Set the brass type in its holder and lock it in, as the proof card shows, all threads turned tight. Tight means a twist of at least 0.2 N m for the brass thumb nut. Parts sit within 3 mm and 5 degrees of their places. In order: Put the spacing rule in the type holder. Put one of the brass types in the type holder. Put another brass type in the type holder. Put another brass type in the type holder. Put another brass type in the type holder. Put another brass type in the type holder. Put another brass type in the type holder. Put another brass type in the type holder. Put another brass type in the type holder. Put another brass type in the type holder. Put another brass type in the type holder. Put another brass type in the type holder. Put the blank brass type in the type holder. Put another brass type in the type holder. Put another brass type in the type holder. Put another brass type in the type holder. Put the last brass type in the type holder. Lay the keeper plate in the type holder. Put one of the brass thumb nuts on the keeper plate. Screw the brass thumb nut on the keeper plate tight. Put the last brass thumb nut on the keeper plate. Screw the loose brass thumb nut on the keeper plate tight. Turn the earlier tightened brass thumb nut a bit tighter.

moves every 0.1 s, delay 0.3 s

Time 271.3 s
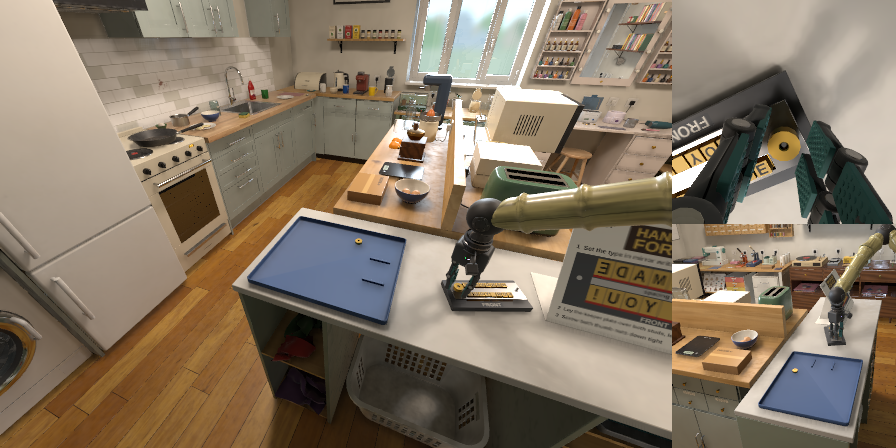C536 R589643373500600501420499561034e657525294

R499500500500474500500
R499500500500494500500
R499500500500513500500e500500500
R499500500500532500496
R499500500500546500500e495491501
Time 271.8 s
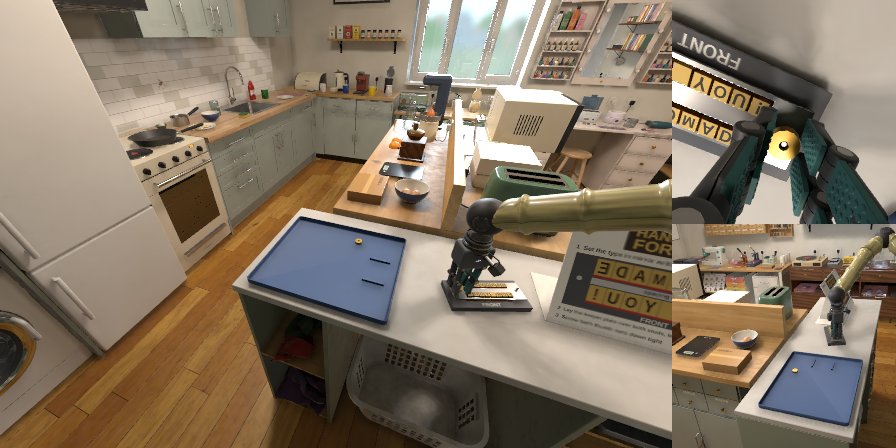C536 R589643373500600501401500486023e660530293

R499500500500551500500
R499500500500551500500e493488502
R499500500500551500500
R500500500500551500500e491487502
R500500500501552500500
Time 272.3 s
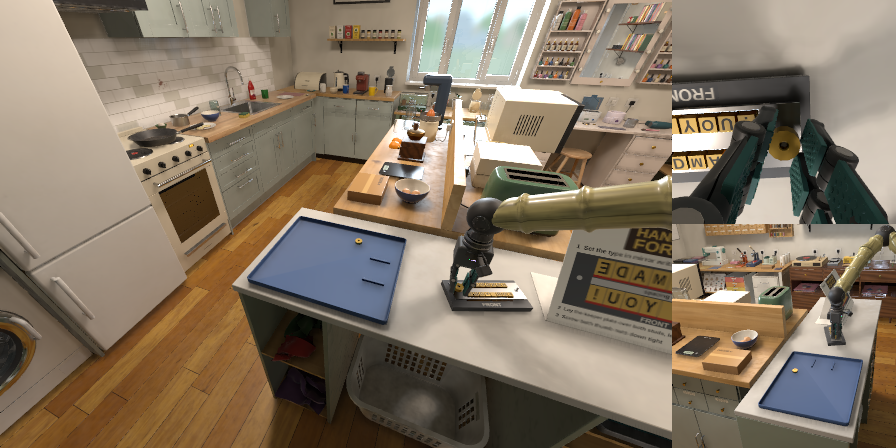C536 R590643373500600501411500545023e658527294

R500499500501553500500e489485503
R500499500500553500500
R500499500500554500500e485483504
R500499500500554499500
R500499500500554500500e481480505
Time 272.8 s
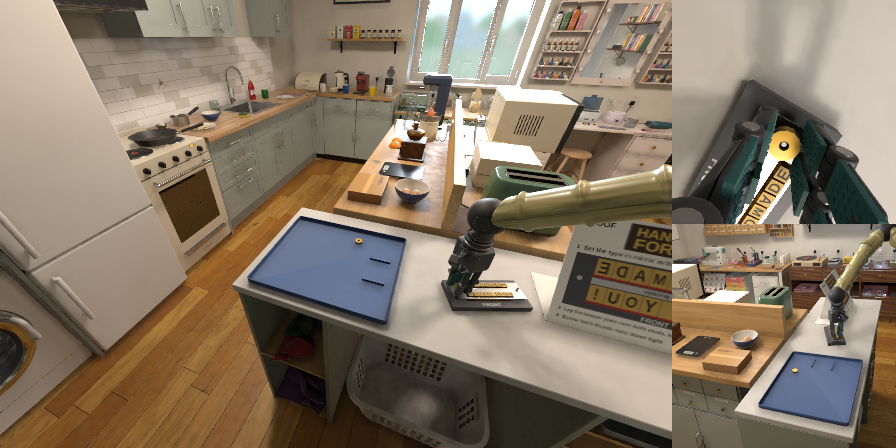C536 R590643374500600502487498599023e653519295

R500499500500553500500e481480506
R500499500500554500500
R500499500500556500500e473476507
R500499500500557499500
R500499500500558499500e465475509
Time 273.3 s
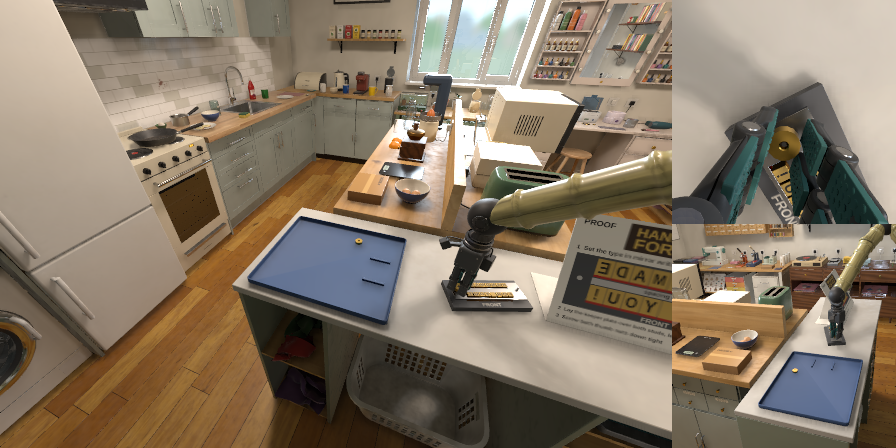C536 R589643373500600501577499564023e644509297

R500499500500559500500
R501499500500559500500
R501499500500559500500e455476511
R501499500500559499500e455478511
R501499500500558499500
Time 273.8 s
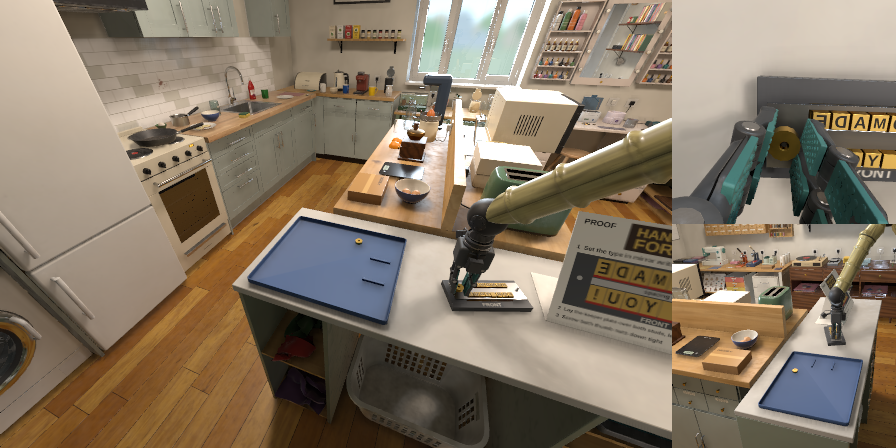C536 R589643373500600502593501463023e627496302

R501498500500556499500
R501498500500545499500e464488508
R501498500500531499500
R501498500500518500500
hold
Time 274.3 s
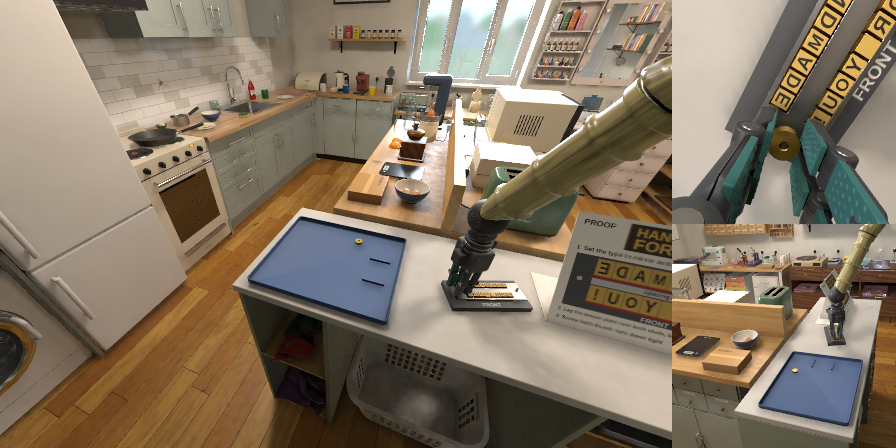C536 R589643373499600501510501401023e603486308

hold
R500498500500491499510
R500498500500480499500
R500499499500465499500e525506493
R499501499500452500500
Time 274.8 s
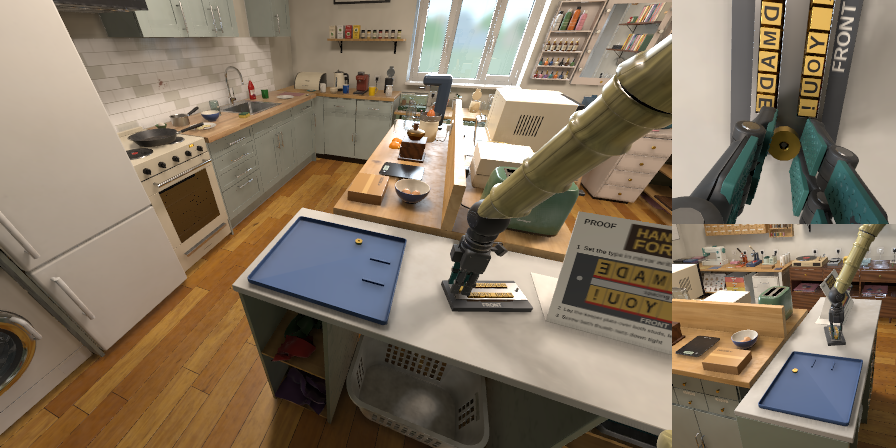C536 R589643373500600501479501402023e597484309

R499501500500445500500
R499500500499442500500e545519489
R499500499499441500500
R500500500500442500500e544524489
R499500500500441500500e542526490
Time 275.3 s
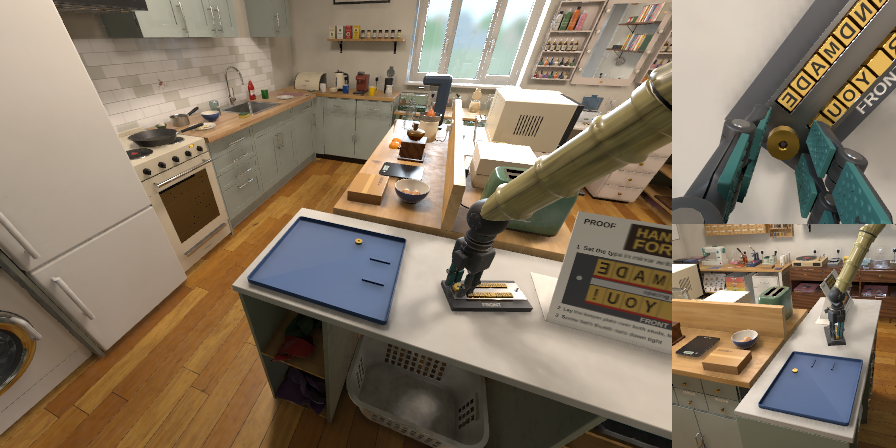C536 R589643373500600502547501412033e611488306

R499500500500441500500
R499500500500442500500e533526492
R499500500500444499500e530526493
R499500500500445499500
R499500500500446500500e523522494
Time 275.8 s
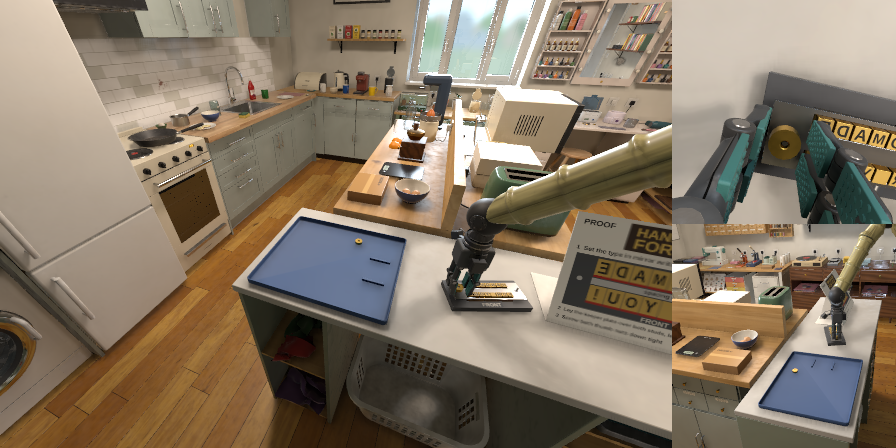C536 R589643373500600501600500503033e634501300

R499500499499447500500
R499500499499446500500e519521495
R499500500500446500500
R499500500500447500500e515518495
R499499500500447500500
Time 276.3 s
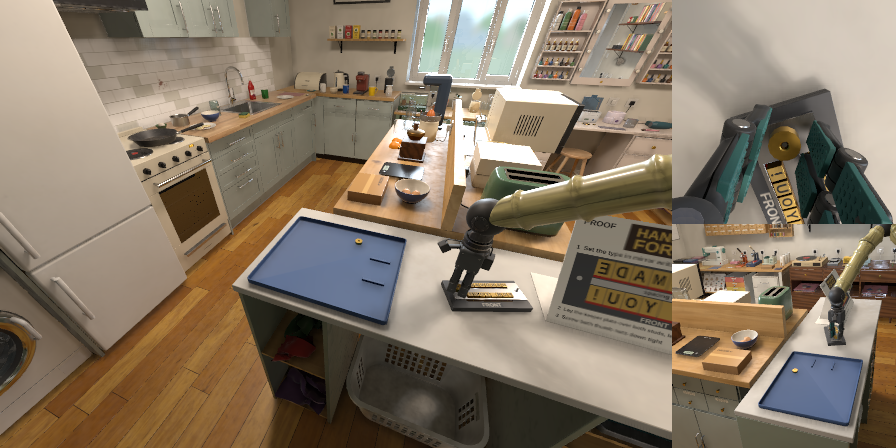C536 R589643373500600501549499587033e647514297

R499500500500447500500e512516497
R499500500500448500500
R500500499500449500500e509514497
R500499500500449500500
R499499500500448500500e508513498
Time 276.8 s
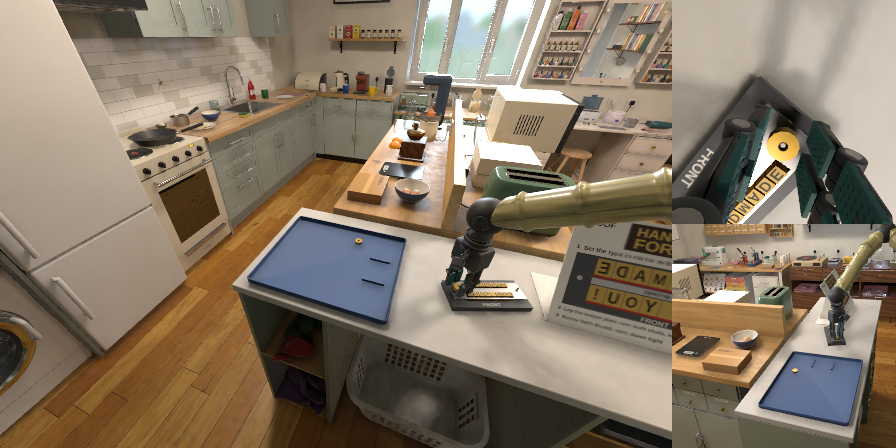C536 R589643373500600501452499588033e655523294

R499500500500448500487
R499501500500457500500e506510499
R499500500500471500500
R498500500500490500500
R498500500500508500500
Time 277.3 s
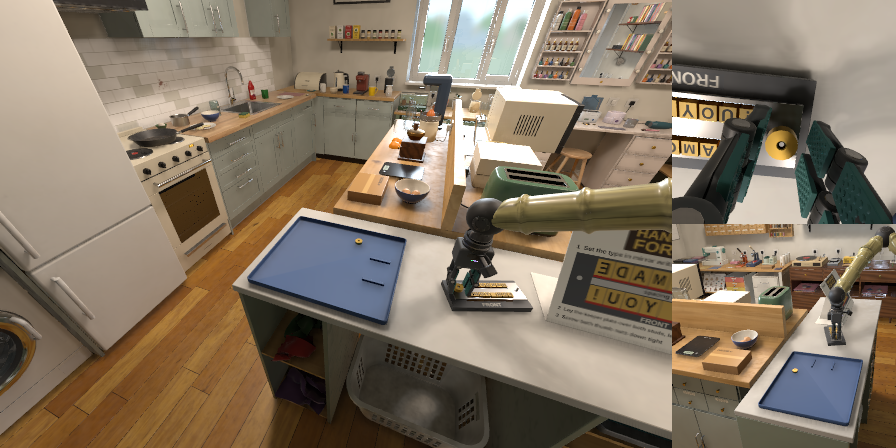C536 R589643373500600501401500510032e659530293

R498500499500527500496e498496500
R498500499500543500500
R498499499500550501500e494490501
R498499500500552500500e494490502
R498500499500553500500
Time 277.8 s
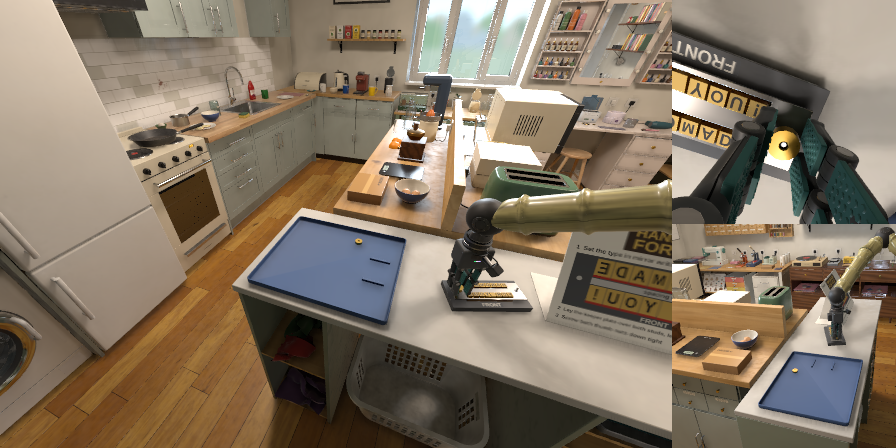C536 R590643373501600501400501503023e660530293

R498500499501553500500e491486502
R498499499501553500500
R499499499500554501500e489486503
R499499499500555501500e489485503
R499499499500555500500e487483504
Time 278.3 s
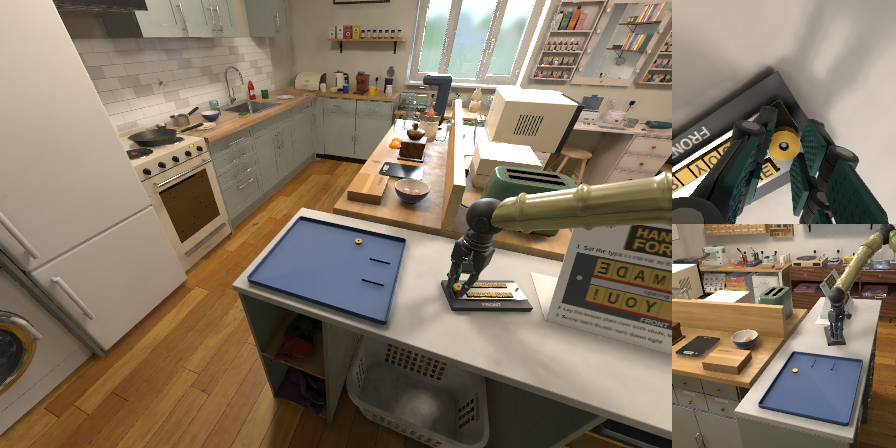C536 R589643373501600501444499583023e656524294

R499499499500555500500
R499499499500555500500e482480505
R499499499500555500500
R499499499500555500500e478479506
R499499499500556500500
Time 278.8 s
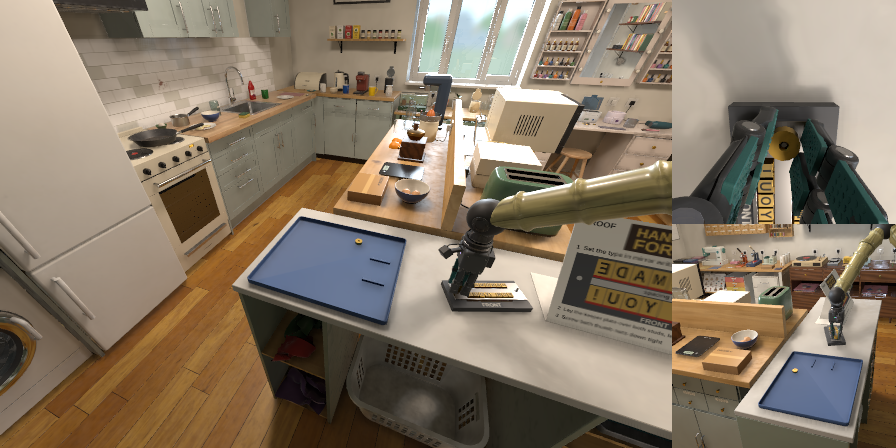C536 R589643373500600501540499592023e649515296

R499499499500557500500e472476507
R499499499499559500500
R499499499499560500500e464474510
R499499499500560500500e461474510
R499499499500560499500e458475510
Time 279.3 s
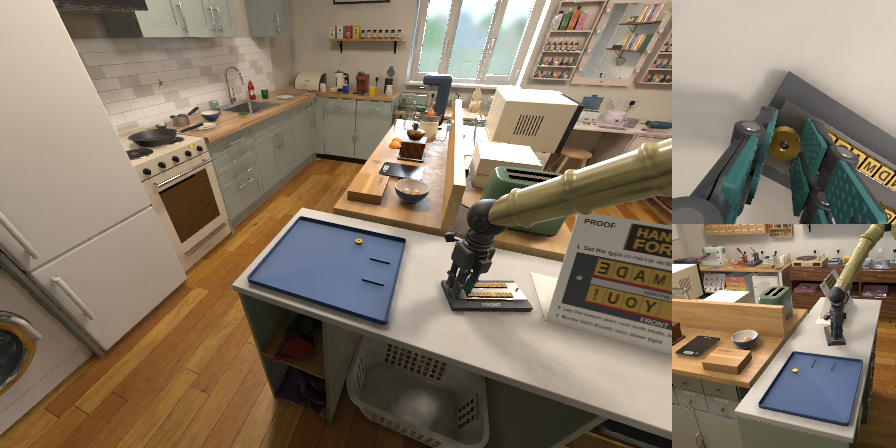C536 R589643373500600502599500514023e637504299

R500499499500560500500
R500498499500560500500
R500498499500557500500e454481511
R500498500500550499500
R500498500500536499500e470491507
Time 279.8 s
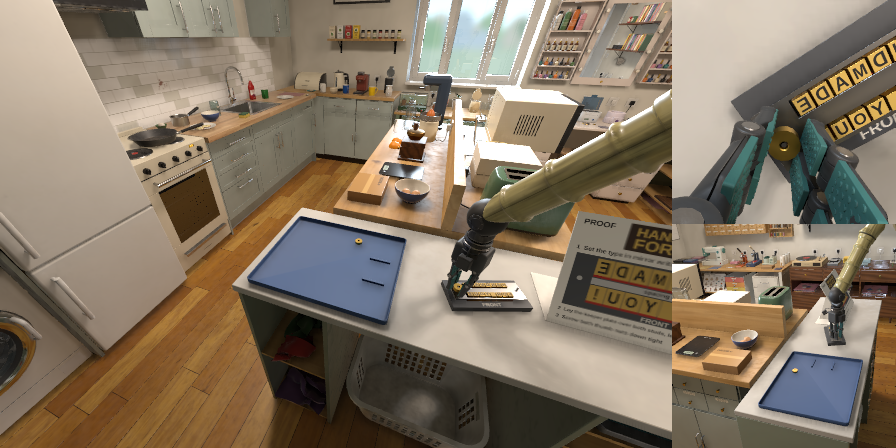C536 R589643373499600501556501417023e617491304

R500498500500519499510
R500498500500500500500
R500498499500480500500
R500500499500462499500e528509493
R500501500500451499500
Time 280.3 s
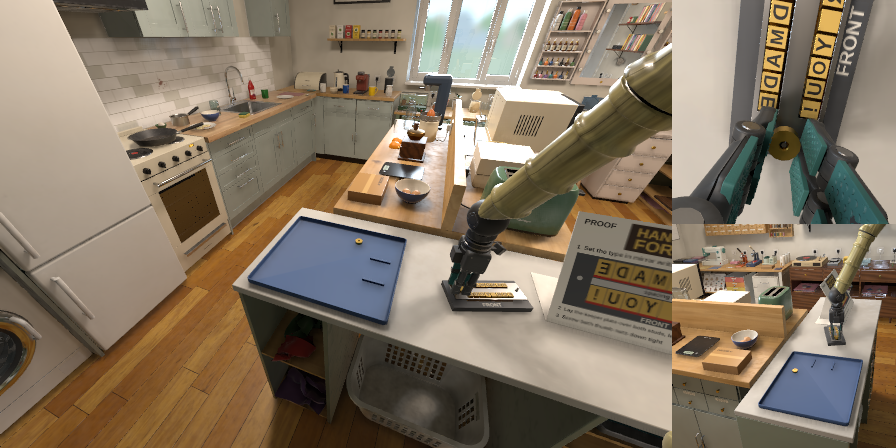C536 R589643373500600501484501401024e600485309

R500500500499444500500
R499500500499442500500e546521489
R499500500500442500500
R500500500500441500500e543525490
R499500500500441500500e540527491
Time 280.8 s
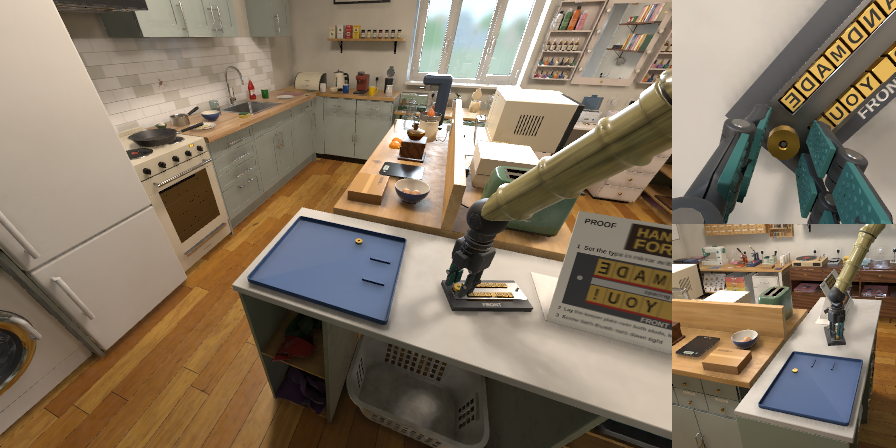C536 R589643373500600501553501415033e615490305

R499500500500441500500
R499501499500443500500e530526492
R499500500500444499500e528525493
R499500500500445499500
R499500500500446500500e520521495
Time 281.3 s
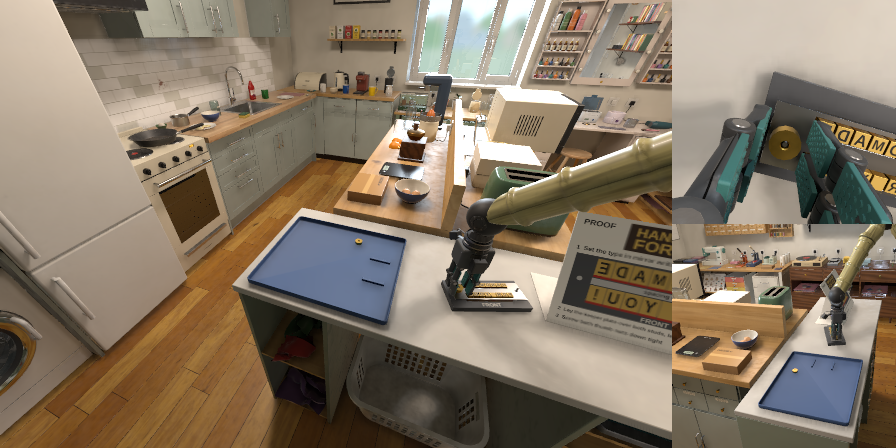C536 R589643373500600501600500509033e637503299

R499500499499447500500
R500499500500446500500e517520495
R499500500500446500500
R499501499500446500500e513518497
R499500500500447500500e512517497
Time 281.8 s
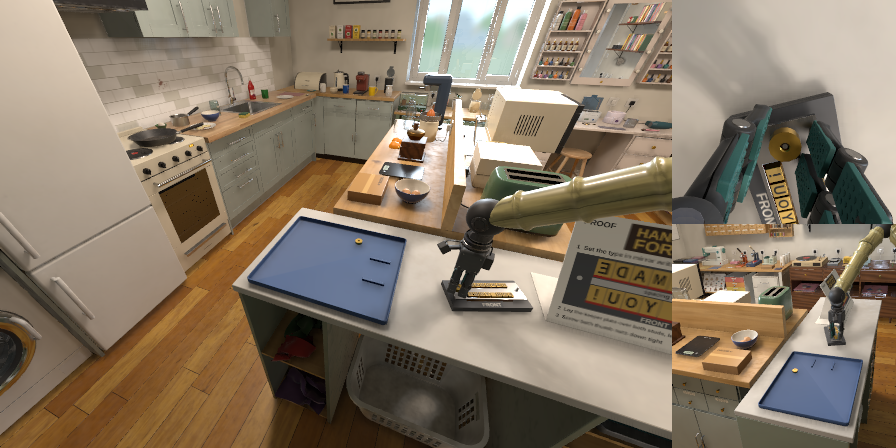C536 R589643373500600501544499590033e649515296

R500499500500449500500
R500500500500449500500e510514497
R499500500500448500500
R499500500500449499500e508513498
R499500499500450499500
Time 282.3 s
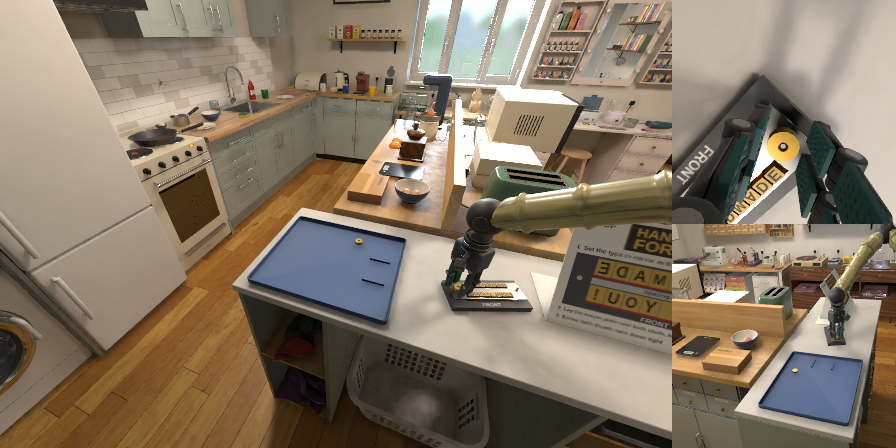C536 R589643373500600501448499586033e656524294

R499499500500450500487
R499499500500461500500e505509499
R499500500500474500500
R498500499500486500500
hold
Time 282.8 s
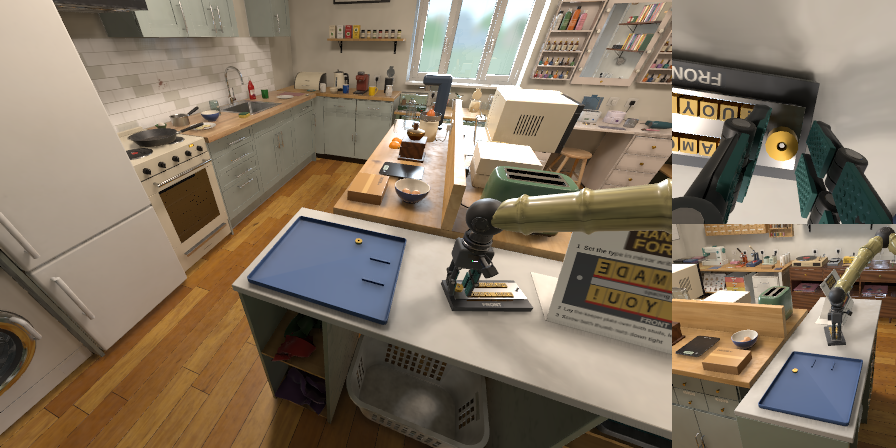C536 R589643373500600501400500507033e660530293

R498500499500499501496
hold
hold
R498500500499501500500
hold
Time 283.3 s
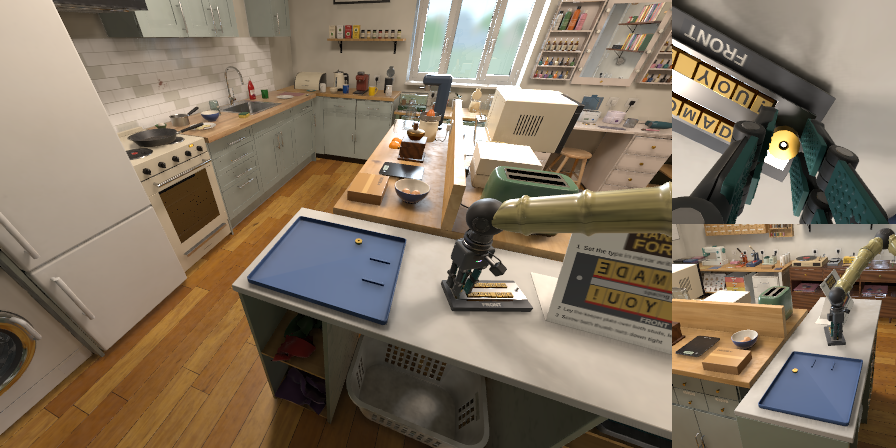C536 R590643373501600502402501481023e661532293

hold
R498500499500509500500
R499500499500520500500
R499500499500534500500e498495500
R499500499500546500500
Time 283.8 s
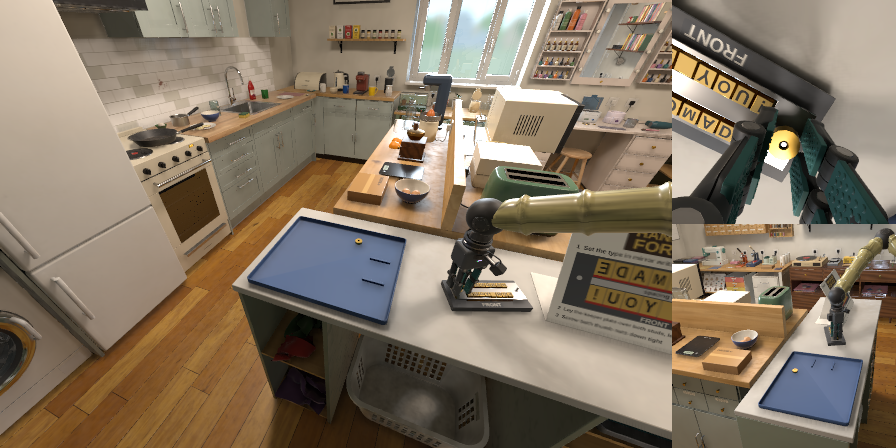C536 R590643373500600501402501481023e661532293

R499500499501551501500e494490501
R499500499501552500500e494490501
R499500499500552500500
R499500499500552500500e491487503
R499500499500552500500
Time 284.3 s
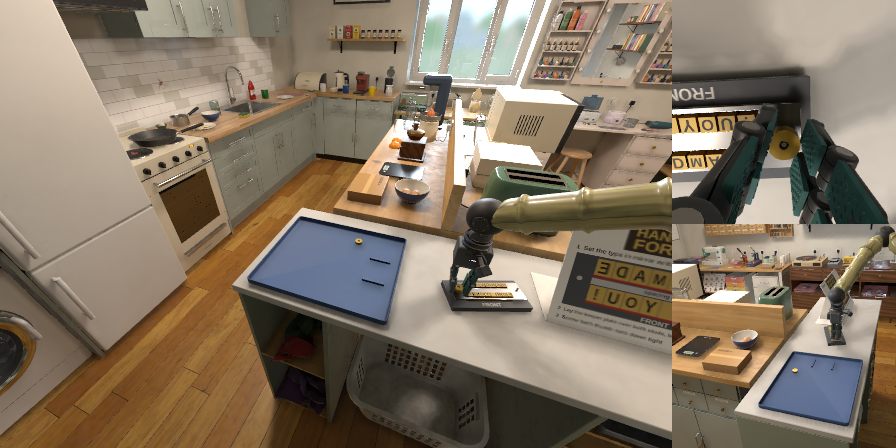C536 R590643373500600501411500545023e659528293

R499500499500553500500e489486504
R499500499500554500500
R499500499500554501500e487483504
R500500499500554500500e486483504
R500500499500554500500
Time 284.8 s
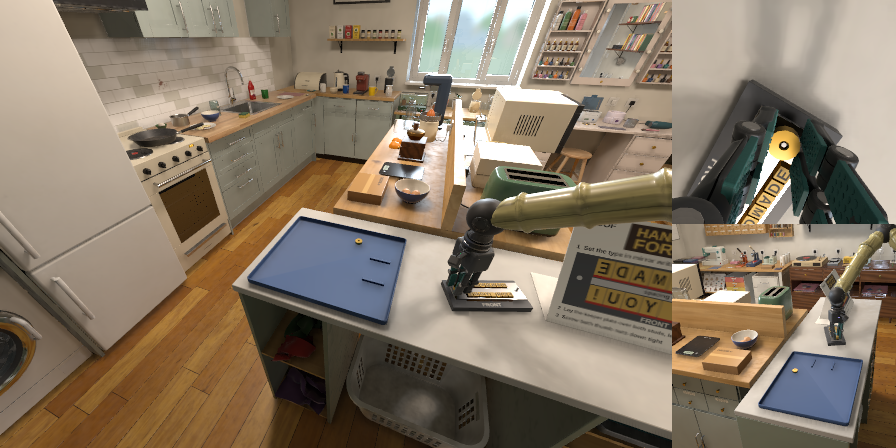C536 R589643373500600502487499599023e654521295

R500500499500554500500e481480505
R500500499500555500500
R500500499500556500500e476477507
R500499499499557500500
R500499499499557500500e470476508
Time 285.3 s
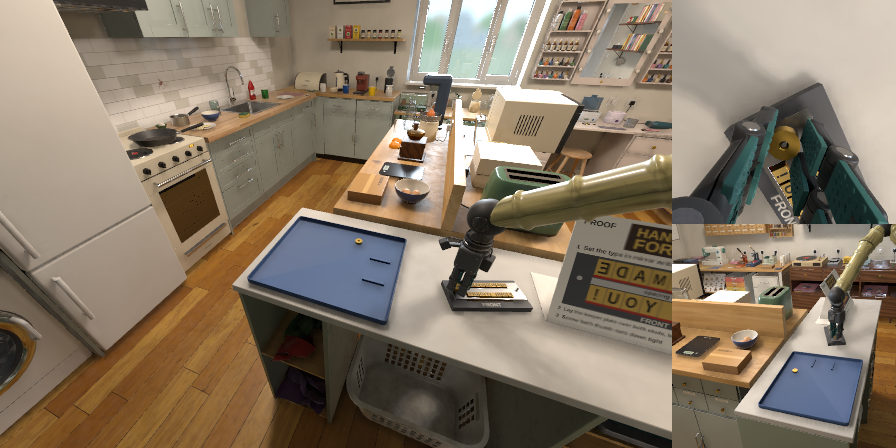C536 R589643373500600502577499564023e646512297

R500499499500557500500e467475508
R500499499500558499500e462474509
R500499499500559499500
R500499499500559500500e455476511
R500499499500558500500e456479511
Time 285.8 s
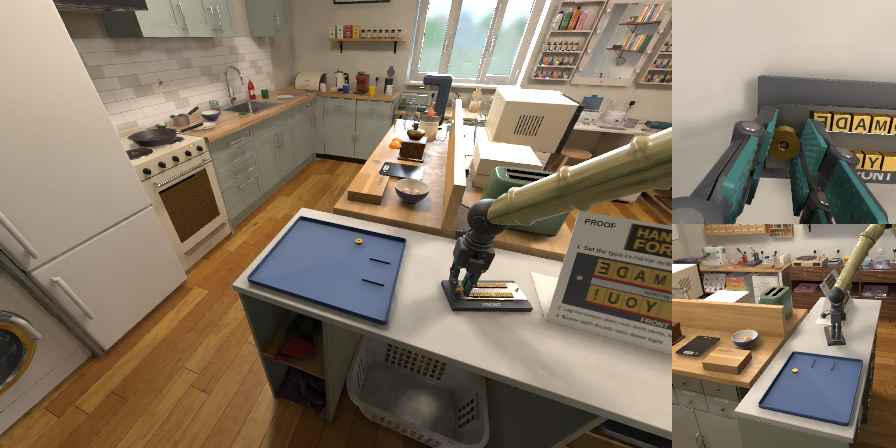C536 R589643373499600501594501465023e631499301

R501499499500556500500
R501499499500547499500e461486509
R501498499500533499500
R501498499500514499510
R501498499499495499500
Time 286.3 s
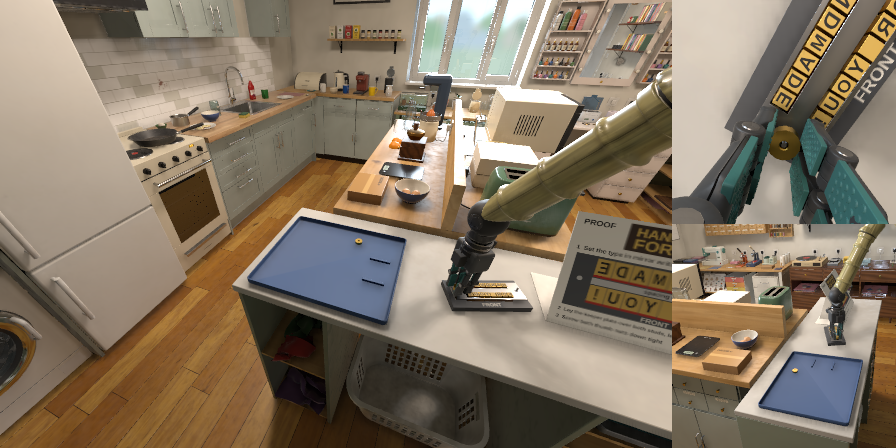C536 R589644373499600502512502401023e609488306

R500499499499476499500
R499500500500459500500e532511493
R500501500500448500500
R501500500500443500500e545520489
R499500500499441500500e546524489
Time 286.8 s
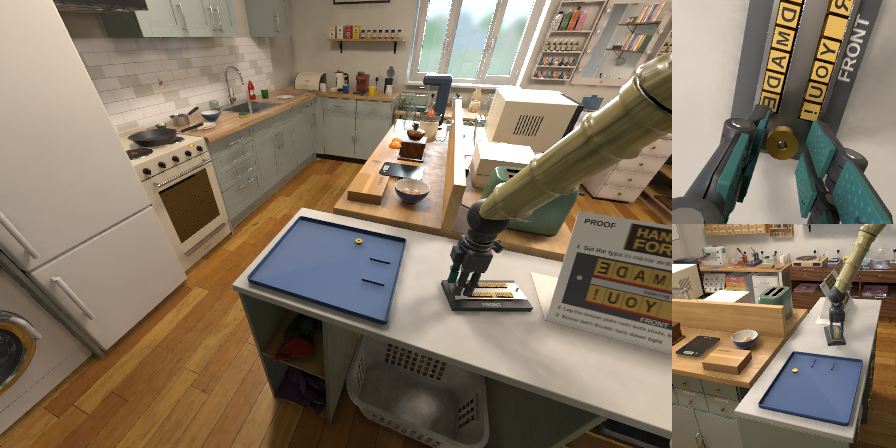C536 R589643373500600501499501400033e605486307

R498500500500441499500e543526490
R499500500500443499500
R500500500500444500500e534525491
R499500500499443500500
R499500500499444500500e529525493
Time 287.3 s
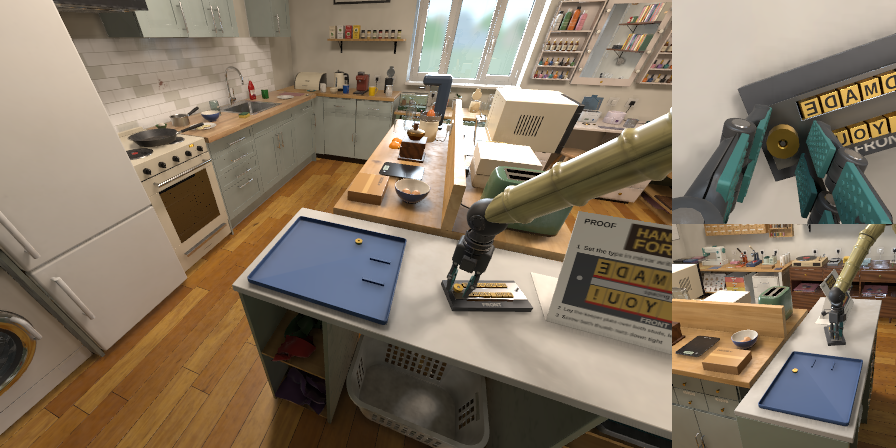C536 R589643373500600501587500450033e628497301

R499500500500445500500
R499500500500445500500e523523494
R499500499500446500500
R499500500500447500500e517520495
R499500500500446500500
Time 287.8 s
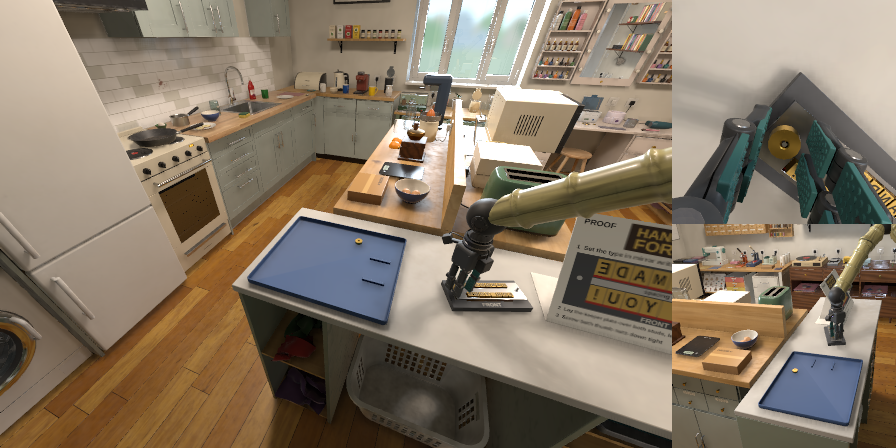C536 R589643373500600501586499550033e644510297

R500500500500446500500e514518497
R499500500500446500500
R499500500500447500500e511515497
R499500500500448499500
R500499499500449500500e509514497
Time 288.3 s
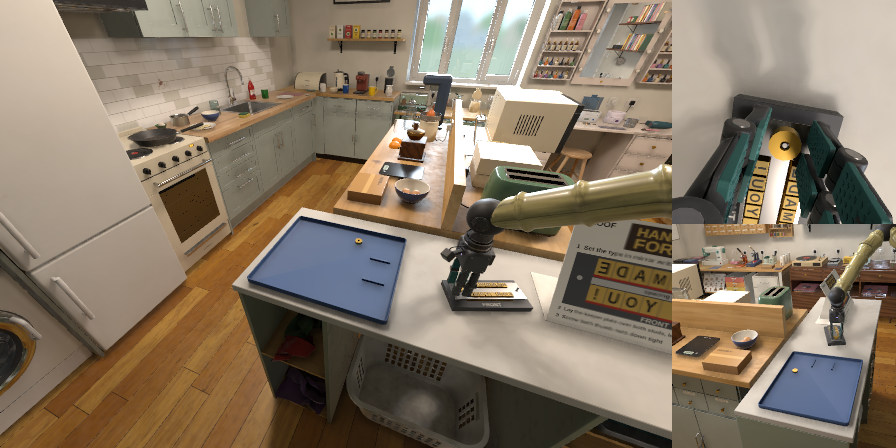C536 R589643373500600501502499600033e653521295

R499499500500449500500e510515497
R499500500500449500500
R499500500500449500500e506511498
R499500500500451500487
R500500499500463500500
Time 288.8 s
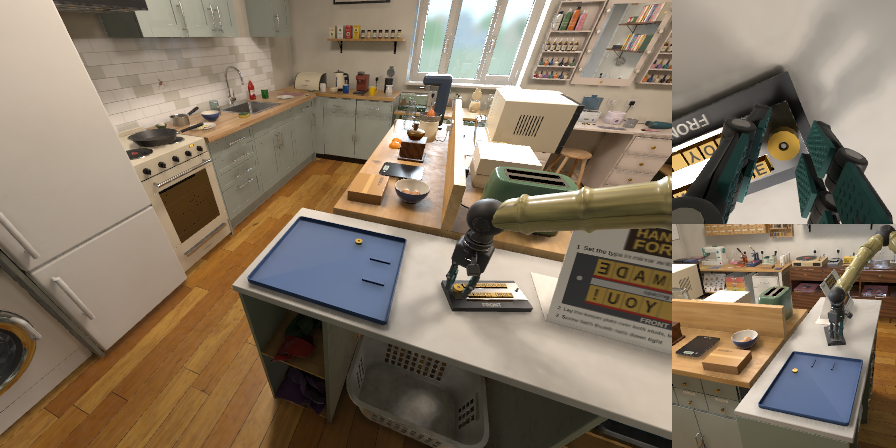C536 R589643373500600501418499558033e659528293

R500500500500476500500e503505499
R499500499500495500500
R499500499500515500500
R499500499500533500496e497495502
R499500499500545500500
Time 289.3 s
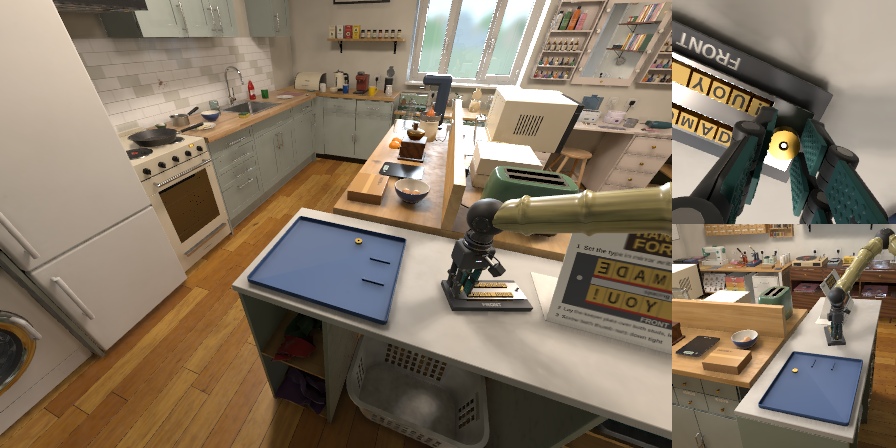C536 R590643373500600501401500486023e661532293

R499500499500550500500e494491502
R499499499500551500500
R499499499500552500500e493489502
R499499499500552500500
R499499499500553500500e491487503
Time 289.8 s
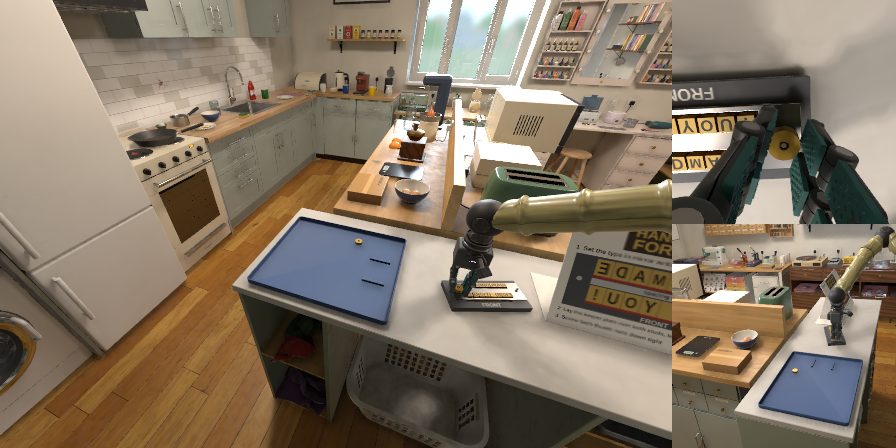C536 R590643373500600502410500544023e659529293

R499499499500553500500
R499499499500552500500e489485503
R500499499500553500500
R500499499500554500500e487483503
R500499499500554500500
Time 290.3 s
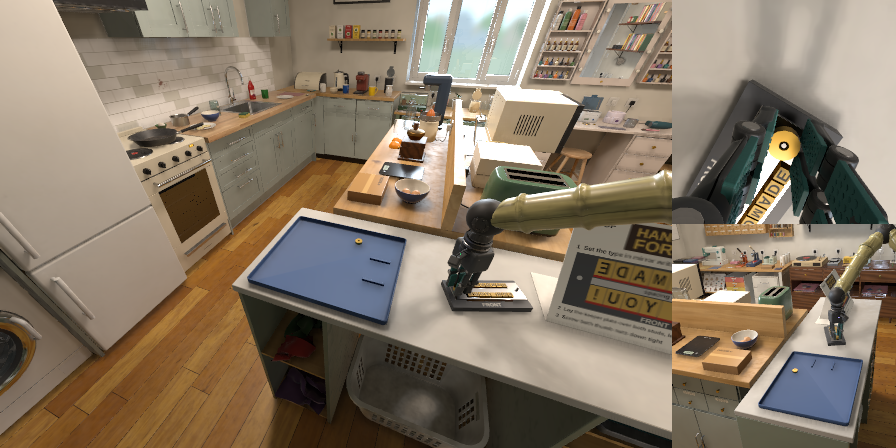C536 R589643373500600501486499599023e654522295

R500499499500554500500e483481505
R500499499500554500500
R500499499500554500500e479479506
R500499499500555500500
R500499499500556500500e472476507
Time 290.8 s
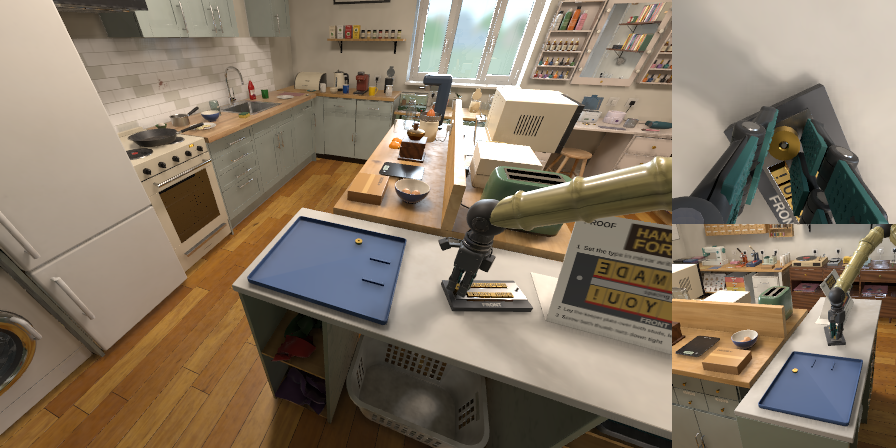C536 R589644373500600501576499565023e647513297

R500499499499557500500
R500499499499558500500e465475509
R500499499500559499500e461474510
R500499499500559499500
R500499499500558500500e455477511
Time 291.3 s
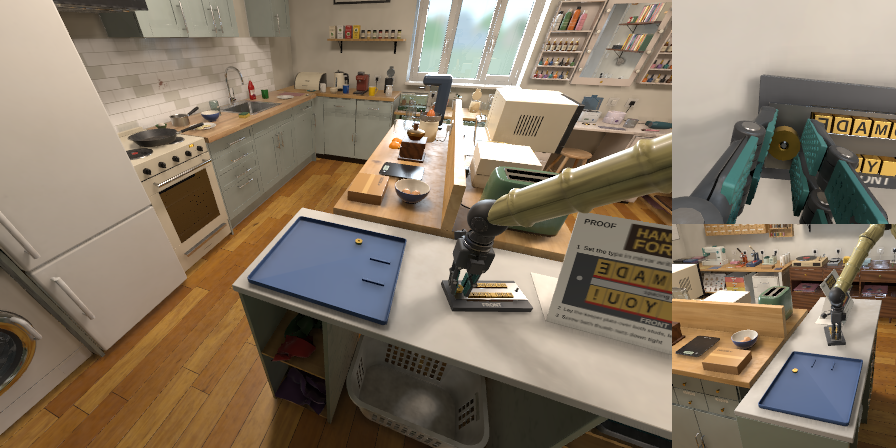C536 R589644373499600501595501469023e634501300

R500498499500556500500
R501498499500549499500e460484509
R501498499500535499500
R501498499500522499500
R501498499500510500500
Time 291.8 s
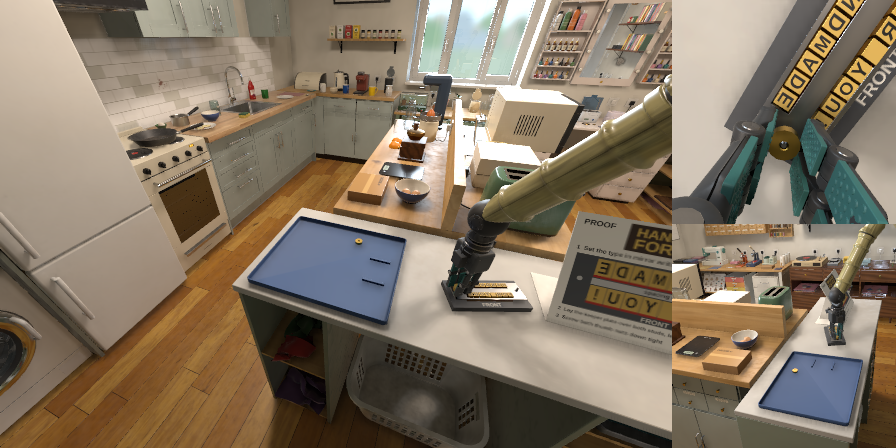C536 R589644373499600502516502401023e612489306

hold
hold
R500499499500500500500
hold
hold
